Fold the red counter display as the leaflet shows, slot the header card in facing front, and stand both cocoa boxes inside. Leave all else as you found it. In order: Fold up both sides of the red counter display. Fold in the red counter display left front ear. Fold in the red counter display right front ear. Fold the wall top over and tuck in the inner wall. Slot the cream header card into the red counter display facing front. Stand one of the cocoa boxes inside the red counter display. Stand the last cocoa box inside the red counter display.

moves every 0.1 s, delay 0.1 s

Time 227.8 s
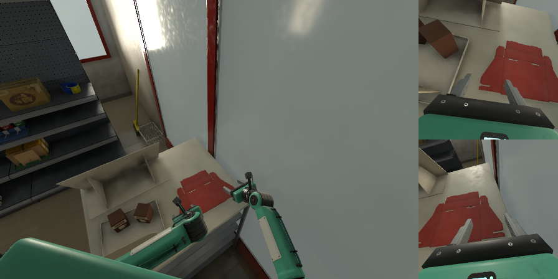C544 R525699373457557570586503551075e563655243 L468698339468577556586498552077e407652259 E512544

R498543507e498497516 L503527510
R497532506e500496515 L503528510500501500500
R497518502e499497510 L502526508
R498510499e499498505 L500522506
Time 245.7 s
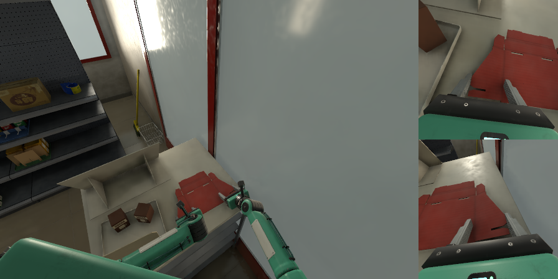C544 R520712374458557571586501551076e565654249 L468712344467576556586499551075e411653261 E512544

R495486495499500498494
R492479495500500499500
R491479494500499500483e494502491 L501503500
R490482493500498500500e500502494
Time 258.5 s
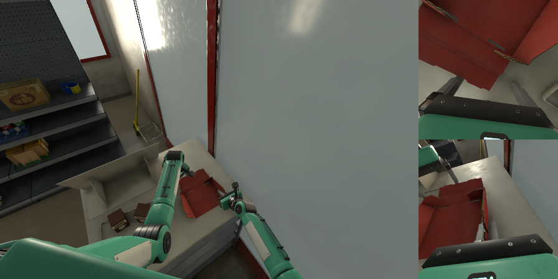C544 R511711372453556568585510551003e563653250 L458712384500600500438500422110e455646291 E512544

R499505501494501505500 L512501482
R499505501 L514504481499501499500
L513501483502502497500
R499506501 L509494490505502495500
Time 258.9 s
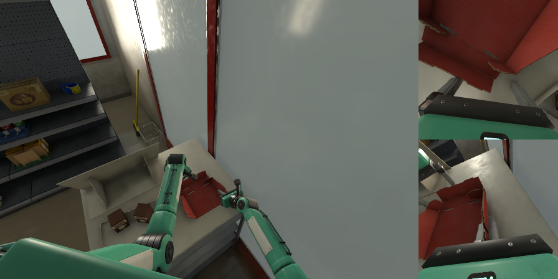C544 R510711373450557565585516551003e564653252 L462711378503600503438504422110e457648285 E512544

R499506500500501499500 L509489493507502494500
R499506500501501497500 L511488495508501494500
R498506500504501493500 L515488494508501494500
R498506500506501488500 L519489494506501495500e500505484
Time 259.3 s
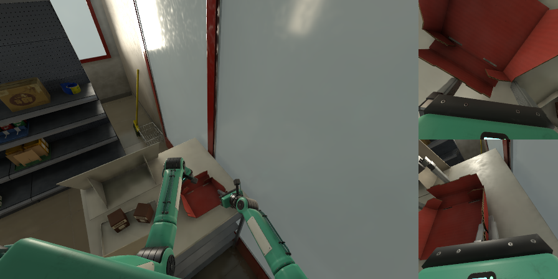C544 R511711373454557568585508551003e563653251 L466707376511598514439518423110e460651276 E512544

R497507500507501488500 L522490492e495504491
R497506500505501491500 L521491489498501501500e499501497
R498506500503501495500 L519492487494501504500e505498502
R498506500 L517494485491501506500e502499505
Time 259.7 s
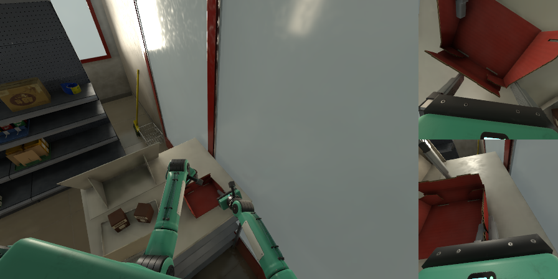C544 R511711373460557571586496551003e558654249 L473704373509599512439515423110e460652274 E512544

R498505500 L514497482490501506500e496500506
R498504500 L511500482491501506500e498500504
L508501486
hold
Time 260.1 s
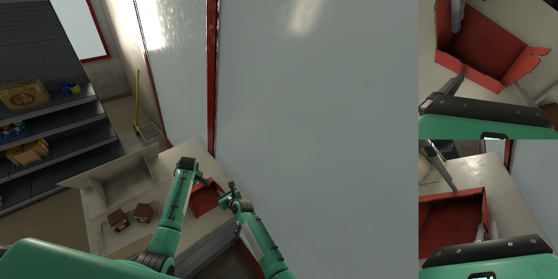C544 R510711373460557571586496551003e558654248 L477702367501600503438503422110e459651274 E512544

L502501496498501500500
hold
hold
L504505491498501501500
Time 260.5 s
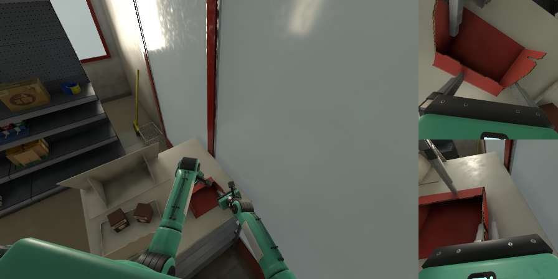C544 R510711373460557571586496551003e558654248 L477702367501600502438502422110e459651275 E512544

L508509485
L507511486497501503500
L503511492497500505500
L500513496497501506500
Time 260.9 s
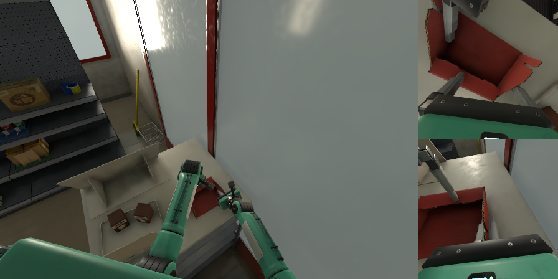C544 R510711373460557571586496551003e558654249 L479705364497600501438499421110e460652273 E512544

L498513499499501507500
L495512502500501509500
L493509505499502510500
L493505504494506510500
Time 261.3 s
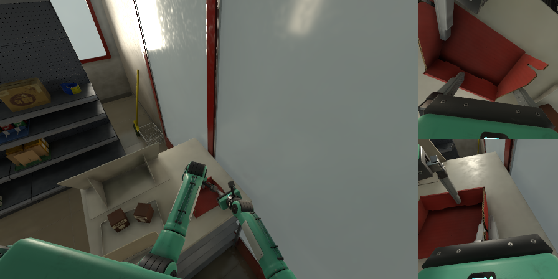C544 R510711374460557572586496551003e557654249 L479707365488599504437495422109e460651274 E512544

L493499504489509509500
L494495504487510509500
L494494505487511508500
L494495506489514507500
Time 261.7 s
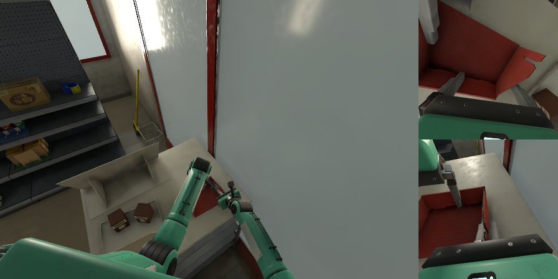C544 R510711373461557572586496550003e557654248 L477706366476597491428476435109e460648283 E512544

L492496507491516506500
L493498507493517505500
L495499508495517503494
L497501509496517502500
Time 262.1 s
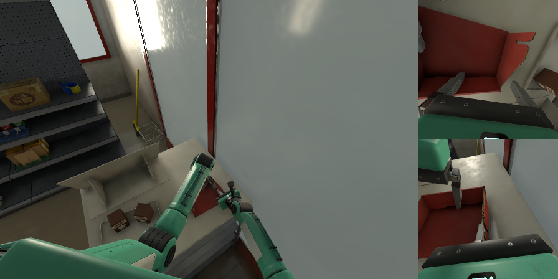C544 R510711373461557572586496550003e557654248 L475705369468594487416466457103e458646290 E512544

L497501509497518501500
L497501509498519500500
L497501509499519499496
L498502509500519498500
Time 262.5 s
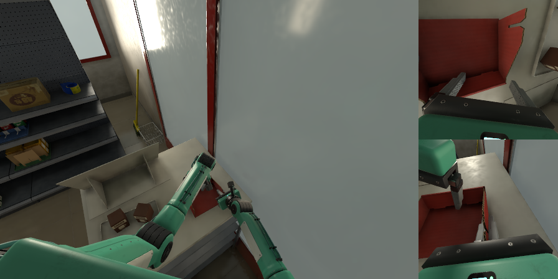C544 R510711373461557572586496550003e557654248 L475706372466594493408465482100e455646292 E512544

L499504508500519496492
L501506508501519494500
L502507508500518492491
L503508507500518491500
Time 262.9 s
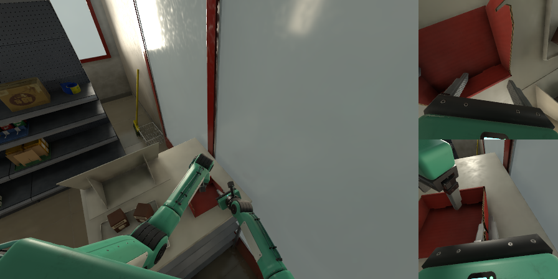C544 R510711373461557572586496550003e557654248 L476708375473596501404473508083e450647291 E512544

L504507507499518490490
L505507506499518491500
L506505506498518492490
L507504505498518493500
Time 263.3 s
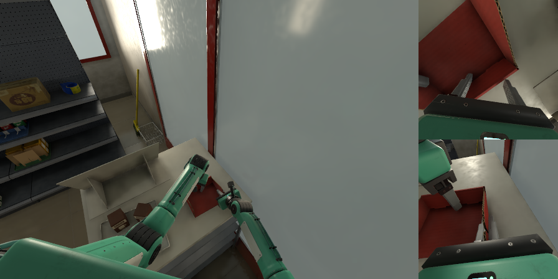C544 R510711373461557572586496550003e557654248 L478711378487599503407486534063e446647292 E512544

L506503505498519493490
L507502504498519494500
L507501504498519495490
L508501503498520497500
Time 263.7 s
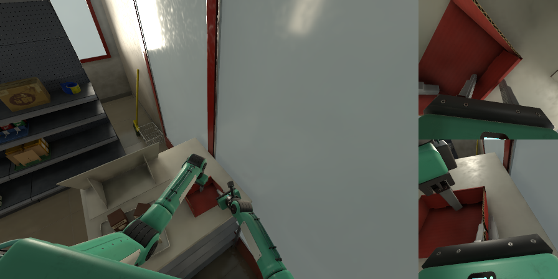C544 R510711373461557572586496550003e556654248 L481713379496600502418496558044e444646294 E512544

L506499503498520497482
L506499504498519498500
L506498505499518499490
L504498503500517499473
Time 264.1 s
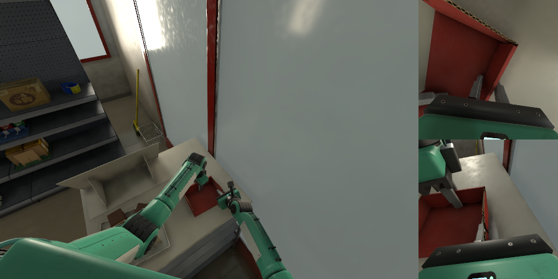C544 R510711373461557572587496550003e556654247 L483713380499600499437500578020e443644298 E512544

L504497501501515499500
L504497499501509499500
hold
hold
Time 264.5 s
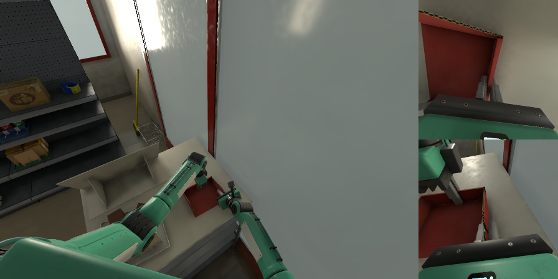C544 R510711373461557572586496550003e557654247 L483713381499600500449500586009e442643299 E512544

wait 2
L501499503
L499500507500499500510
L497501509501499500507
L496502509
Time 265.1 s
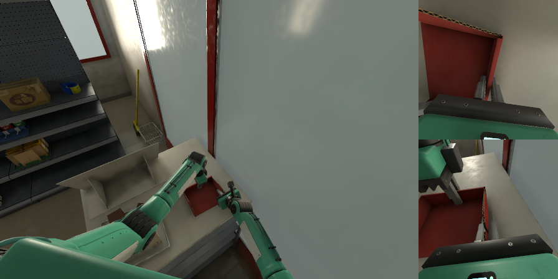C544 R510711374462557573587495549003e556654248 L483713383500600500449500586018e442642301 E512544

L497501505
L497500503500499500510
L500498497
L504493491
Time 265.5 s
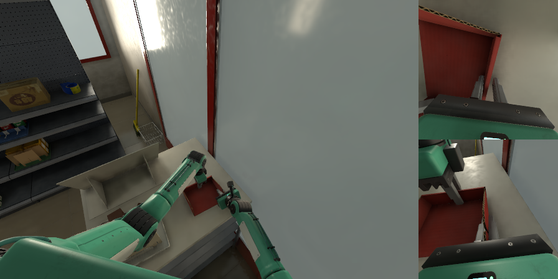C544 R510711373462557573587496549003e555654247 L483713382500600499448501586028e442642301 E512544

L506477489
L504463493
L502469491501500500500
L504489484
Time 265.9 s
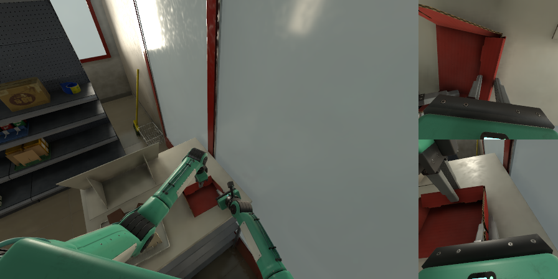C544 R510711373461557572586496550003e557654248 L484703380500600500448500586028e440644298 E512544

L504509486
L502518493
L501520496
hold
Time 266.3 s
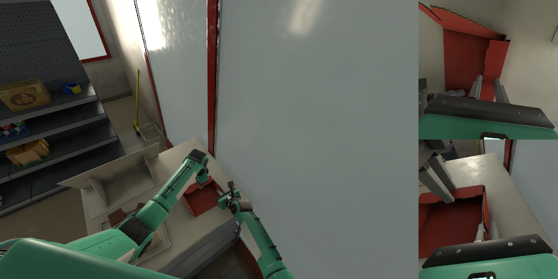C544 R510712375461557572586496550003e557654250 L485703379499600503449497586028e440646297 E512544

hold
L501508498492500496500
L500499500488499494500
L496497506492495496500
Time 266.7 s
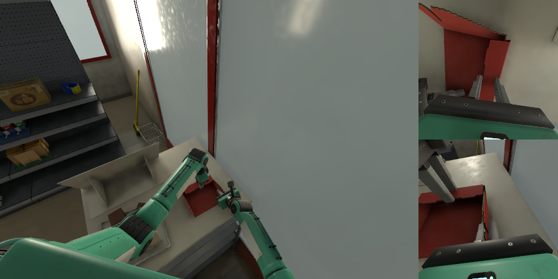C544 R510711373461557572586496550003e557654248 L485702378503600494448507585028e440644298 E512544

L492498509500489499512
L489499507503484501500
L489499503502481502519
L490499502502481502500
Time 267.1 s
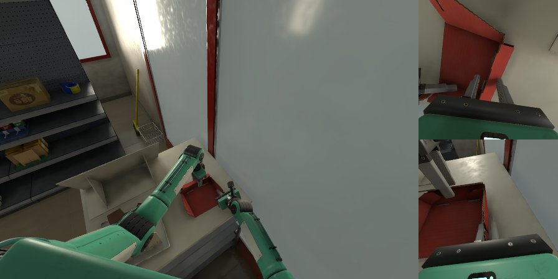C544 R510711373461557572586496550003e557654248 L480702381502600497429504571050e440644298 E512544

L491499501502481502510
L490499499502481502500
L490499498501481502511
L490499497501481501500
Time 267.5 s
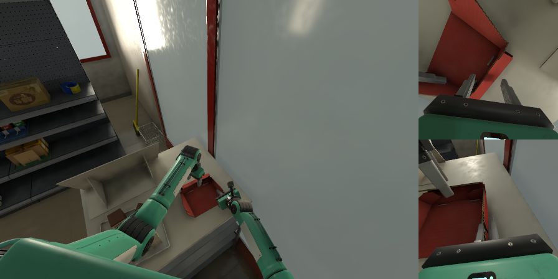C544 R510711373461557572586496550003e557654248 L476702381500600499413500549071e441646295 E512544

L490499496500480501510
L490500494500480501500
L491500494500481500510
L492499493500481500500
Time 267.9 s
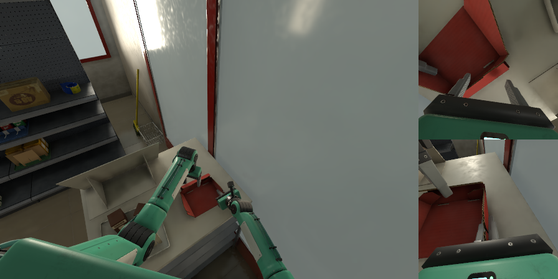C544 R510711373461557572586496550003e557654248 L472702379500600499403500526091e442647291 E512544

L491499492500481500510
L491499490500481500500
L492500489500481500509
L493500489500481501500
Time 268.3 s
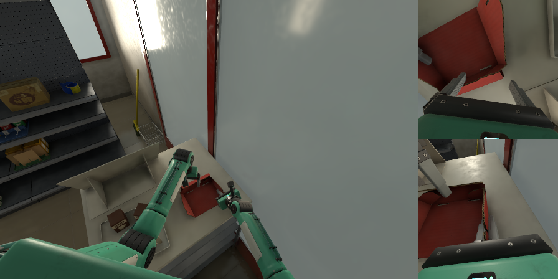C544 R510711373461557572586496550003e557654248 L469702376500600499400500498110e443650286 E512544

L495499489500481501500
L497499489500481500500
L500499488500481500500
L502499489500481500500
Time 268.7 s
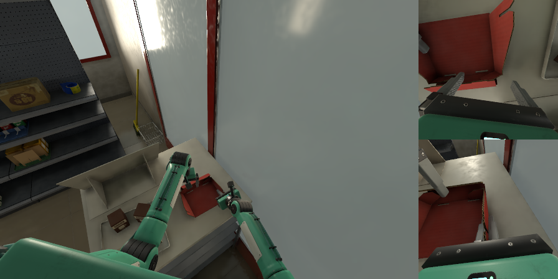C544 R510711373461557572586496550003e557654248 L467702371500600499404500471110e447651281 E512544

L502500489500481500500
L503500490500481500500
L503499490500481501500
L505499490500481500500
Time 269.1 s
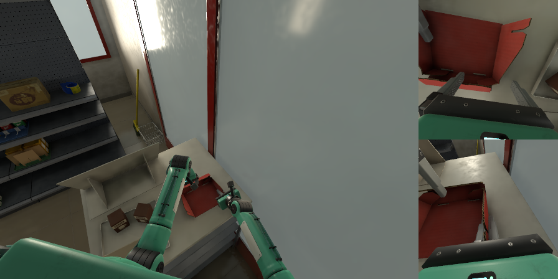C544 R510711373461557572586496550003e557654248 L468702367500600499418500443110e452652276 E512544

L505499490500481500500
L505499491500481500500
L506499493501482500500
L510500500502488499500
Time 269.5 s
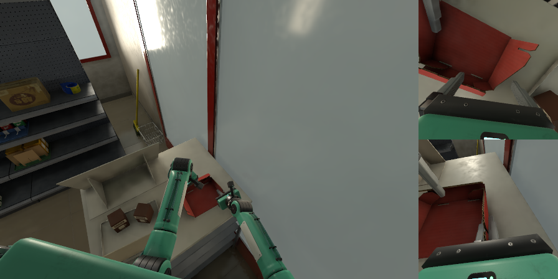C544 R510711373461557572586496550003e557654248 L470702364501600500434500425110e458652272 E512544

L515500508503496498500e506497506
L517500511e498497512
L516501509e493498513
L512502502499500501500e495499509
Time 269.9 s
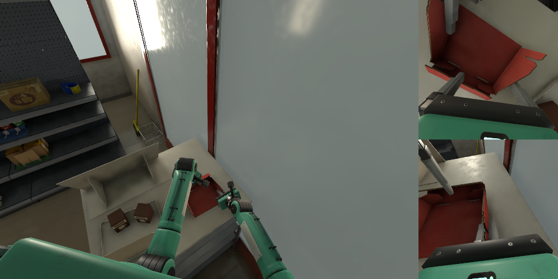C544 R510711373461557572586496550003e557654248 L477703368502600502437503423110e458651274 E512544

L508504496
L504504495
hold
hold
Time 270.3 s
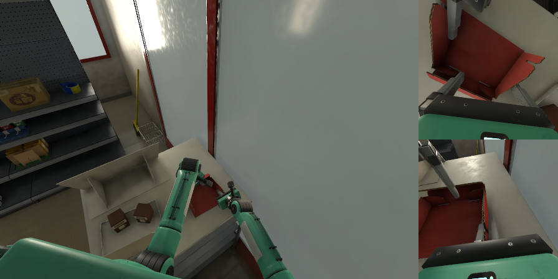C544 R510711373461557572586496550003e557654248 L478704366501600501437502423110e458651275 E512544

hold
L498496496504500497500
L495494494507500494500
L493493492509500492500
L492493495509500492500
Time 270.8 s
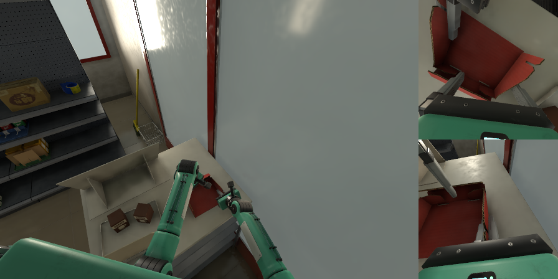C544 R510711373461557572586496550003e557654248 L477702365507600507437510423110e456653268 E512544

L484494506507500495500
L476496519
L473502526500500500500
L477508526498500501500
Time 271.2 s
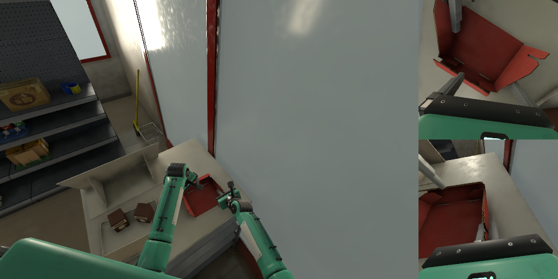C544 R510711373461557572586496550003e557654248 L470701369513598515438520424110e451654270 E512544

L483516521495500504500
L491520515494500505500
L504514507498500502500
L515504500502500499500
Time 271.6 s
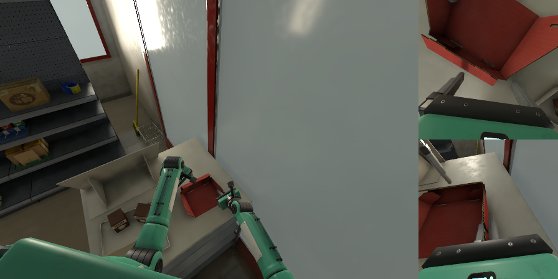C544 R510711373461557572586496550003e557654247 L464708377508599509437512423110e450651280 E512544

L520497495504500498500
L518494494503500498500
L515494493500500500500
L513494490497500502500
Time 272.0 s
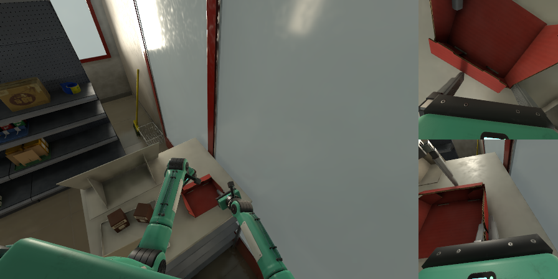C544 R510711373460557572586496551003e557654248 L470707376510599513437517424110e453652277 E512544

L511495488495500503500
L510496486494500504500
L510496486494500504500
L509497485494500504500
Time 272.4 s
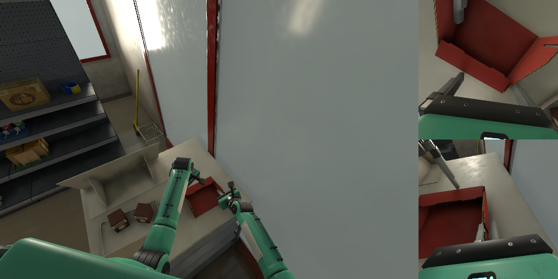C544 R510711373460557572586496551003e558654248 L474705372505600507437509423110e456651276 E512544

L509500484495501503500
L508502486496501503500
L507505487496501502500
L506508488
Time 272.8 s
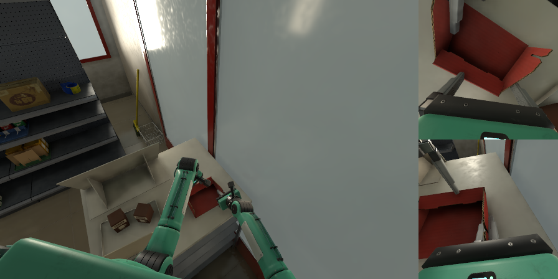C544 R510711373460557572586496551003e558654248 L477704368501600503437503423110e458652275 E512544

L505508491496500501500
L503507493
hold
L502506494
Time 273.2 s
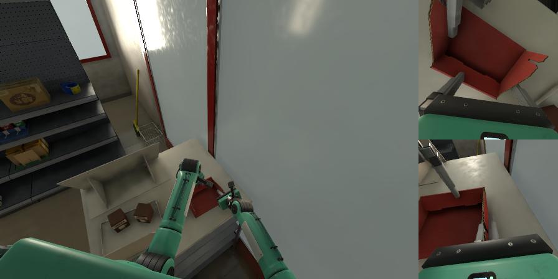C544 R510711373460557572586496551003e558654248 L478705366501600502437502422110e459652274 E512544

hold
hold
hold
L502501495
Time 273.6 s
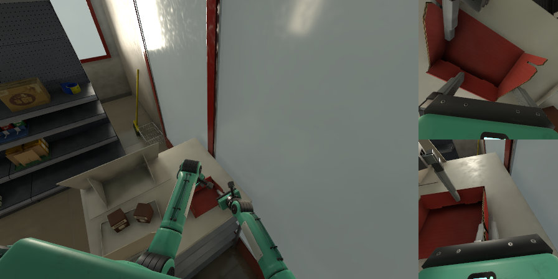C544 R510711373460557572586496551003e558654248 L478706365500600500437500423110e459652274 E512544

L504502492498500502500
L504504492498500503500
L501504496500501505500
L498505500501501505500
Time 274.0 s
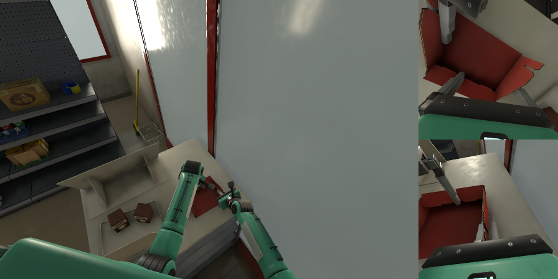C544 R510711373460557572586496551003e557654248 L480707363498600499437498423110e459652273 E512544

L497505503501500506500
L495504506502500507500
L493503508502501509500
L492499508497504509500
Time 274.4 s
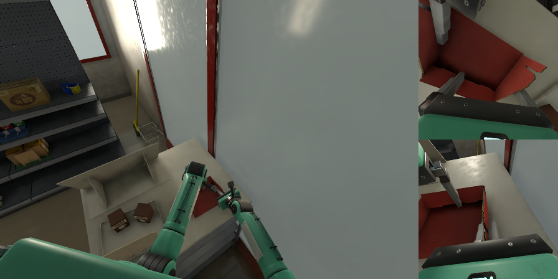C544 R510711374460557572586496551003e557654249 L479708365489599502436494424110e459651275 E512544

L492496506492507509500
L493494505488509509500
L493494505488510508500
L493495506490513507500
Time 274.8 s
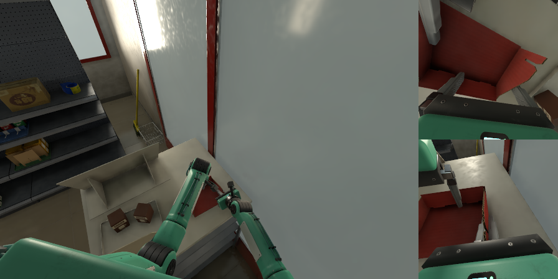C544 R510711373461557572587496550003e556654248 L477706366477597492428478434110e459648284 E512544

L493496506492515506500
L494498507493517505500
L495499507494517503494
L497500508496518501500
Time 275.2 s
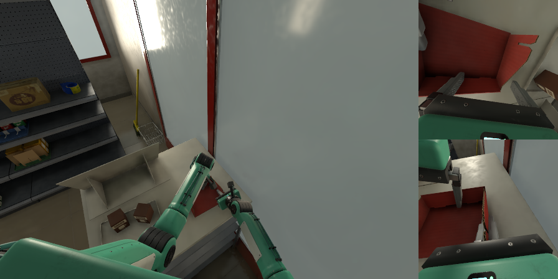C544 R510711373461557572586496550003e556654248 L475705369467594487416465458109e457646291 E512544

L499501508497518500500
L499501508498519500500
L498501508499519499496
L499502508500519497500
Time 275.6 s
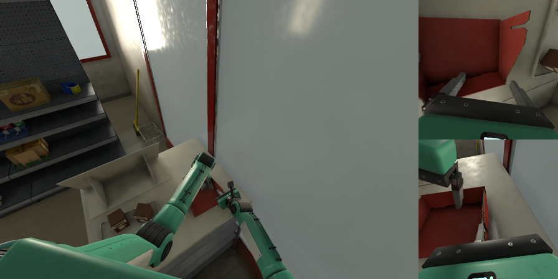C544 R510711373461557572586496550003e556654248 L475706372465593492409464480100e454645293 E512544

L500504508500519496492
L502505507501518494500e486501501
L503506507500517492491
L504507507499517490500
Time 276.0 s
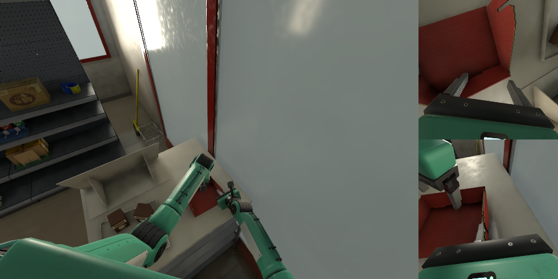C544 R510711373461557572586496550003e556654248 L475708376473596501404473509083e449646292 E512544

L504506507499517490490
L506505505499518491500
L507505505498518492490
L508504504497518492500
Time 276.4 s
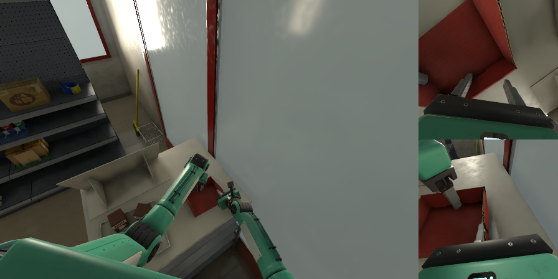C544 R510711373461557572586496550003e557654248 L478710378485599504406485531065e445646293 E512544

L507503504497518493489
L507502504498519494500
L506500504498519495491
L508500503498519496500
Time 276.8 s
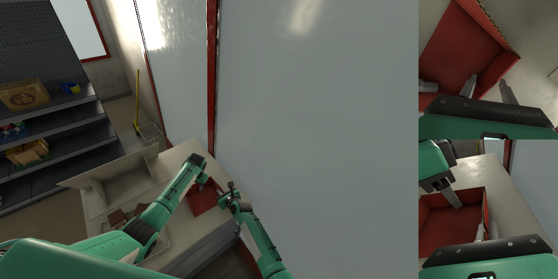C544 R510711373461557572586496550003e556654248 L480712380495600502417495556045e443645296 E512544

L507499502498519497481
L507499502499519498500
L506498504500518499474
L505498502500516500500
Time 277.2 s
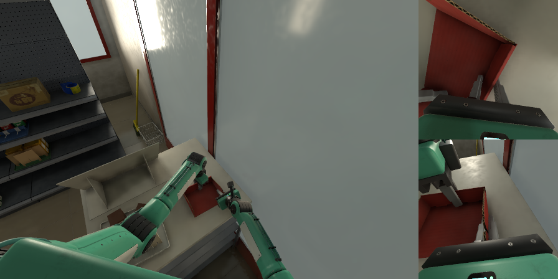C544 R510711373461557572587496550003e556654248 L483712381499600500438500578012e442643299 E512544

L504498500500514500500
L503498500500508499500
hold
hold
